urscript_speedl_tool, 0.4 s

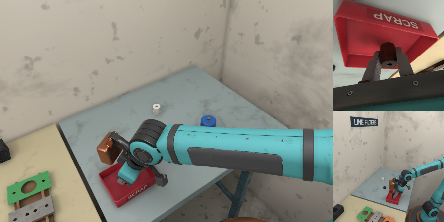R -147 636 413, -43 89 17, -38 0 -92, 29. Camera 674, -2 67 74, 100 3 0

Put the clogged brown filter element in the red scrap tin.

speedl(in_tool([0.007, 0.000, 0.013, 0.00, 0.00, 0.00]), a=5)
rq_move(199)
